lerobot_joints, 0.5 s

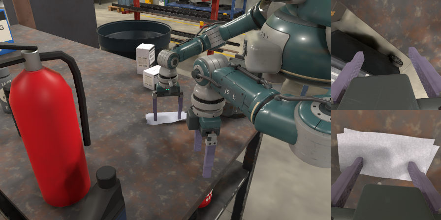R joints 44 43 -60 87 58 -84 127, 350 -234 895, 0 0 -100, -100 2 0, 80. L joints 71 39 -78 110 76 -94 69, 317 135 1011, 0 0 -100, 0 -100 0, 80. Torso joints 667. Camera 467 591 1440, -11 -84 -53, -99 13 1
{"right_j1.pos": 43.8, "right_j2.pos": 43.3, "right_j3.pos": -59.7, "right_j4.pos": 87.1, "right_j5.pos": 58.5, "right_j6.pos": -83.8, "right_j7.pos": 127.5, "right_grip.pos": 100, "left_j1.pos": 71.5, "left_j2.pos": 39.3, "left_j3.pos": -78.4, "left_j4.pos": 109.8, "left_j5.pos": 76.5, "left_j6.pos": -94.4, "left_j7.pos": 68.5, "left_grip.pos": 100, "t1.pos": 667.2}

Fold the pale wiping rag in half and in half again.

{"right_j1.pos": 40.6, "right_j2.pos": 46.8, "right_j3.pos": -59.5, "right_j4.pos": 94.7, "right_j5.pos": 57.8, "right_j6.pos": -84.2, "right_j7.pos": 131.5, "right_grip.pos": 78, "left_j1.pos": 71.5, "left_j2.pos": 39.3, "left_j3.pos": -78.4, "left_j4.pos": 109.8, "left_j5.pos": 76.5, "left_j6.pos": -94.4, "left_j7.pos": 68.5, "left_grip.pos": 100, "t1.pos": 667.1}
